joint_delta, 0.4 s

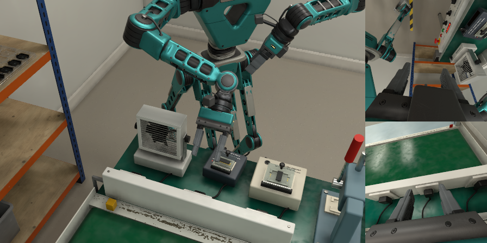R joints 101 47 -116 92 -136 76 102, 603 -380 933, 55 -55 -63, -71 -71 0, 54. L joints 97 15 -87 93 -60 71 -62, 367 -93 1008, -28 -45 -85, 70 -70 14, 68. Torso joints 153. Camera 1281 -762 1741, -68 31 -66, 41 91 1

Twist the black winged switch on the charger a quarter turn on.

R575511568492676568373500 L443523480512496379590493 T501
